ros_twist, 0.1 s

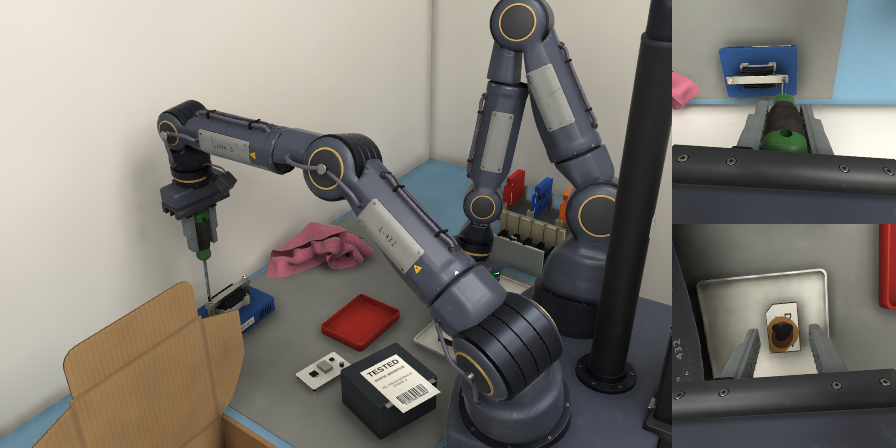R 265 -94 48, 4 30 -95, 99 -12 0, 50. L 664 133 219, 1 0 -100, 20 98 1, 31. Base. Camera -202 952 939, 49 -70 -52, -83 -55 -5

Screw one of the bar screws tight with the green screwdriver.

right_twist: {linear: {x: 0.000, y: 0.000, z: 0.000}, angular: {x: 0.00, y: 0.00, z: 0.00}}
right_gripper: {position: 0.050}
left_twist: {linear: {x: -0.001, y: 0.004, z: 0.000}, angular: {x: 0.13, y: -0.01, z: -2.01}}
left_gripper: {position: 0.000}
cmd_vel: {linear: {x: 0.000, y: 0.000}, angular: {z: 0.00}}
